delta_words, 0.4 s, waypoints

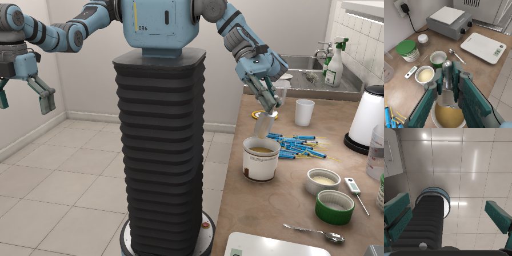R -436 294 775, 0 100 0, -98 0 20, 120. L 221 281 811, 37 61 -70, -90 7 -42, 14. Camera 536, 0 41 91, 100 0 0

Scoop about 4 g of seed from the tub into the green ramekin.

R right 0 open 1 L left 1 down 40 away 5 tipnear 3 tipright 1 close 14
